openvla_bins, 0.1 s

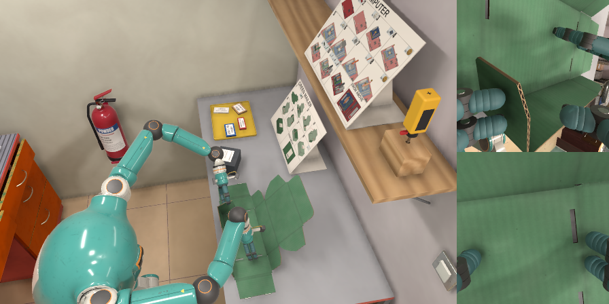R 98 397 1518, 26 66 70, 10 70 -70, 91, tips 0 -54 145, 12 53 147, -12 54 147. L -2 237 1603, 23 97 -6, 11 -9 -99, 41, tips 0 29 130, 12 -29 131, -12 -28 131. Base. Camera 1404, -5 -68 -73

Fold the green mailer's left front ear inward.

128 128 128 128 128 128 153 128 128 128 128 128 128 128 128 128 134 137 124 133 130 131 81 128 128 128 128 128 128 128 128 128 128 128 128
